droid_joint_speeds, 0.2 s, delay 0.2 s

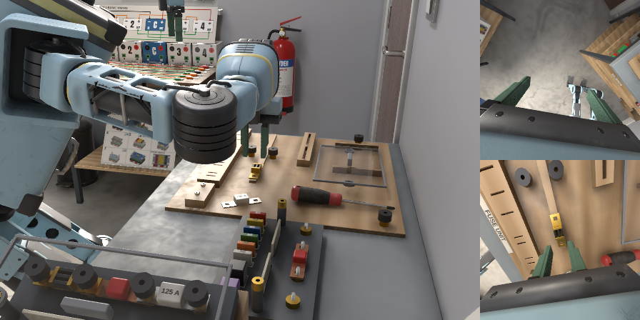R joints 109 54 -73 117 -94 99 3, 462 -256 874, 0 -1 -100, 85 -52 1, 30. L joints 13 120 34 113 121 -90 37, 419 369 1046, 0 0 -100, 0 -100 0, 110. Torso joints 342. Base. Camera 128 -1147 1255, 29 87 -39, 95 -32 0

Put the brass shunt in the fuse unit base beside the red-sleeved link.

[0.00, 0.00, 0.00, 0.00, 0.00, 0.00, 0.00, 0.73, 0.00, 0.00, 0.00, 0.00, 0.00, 0.00, 0.00, 0.00, 0.000, 0.000, 0.000, 0.00]
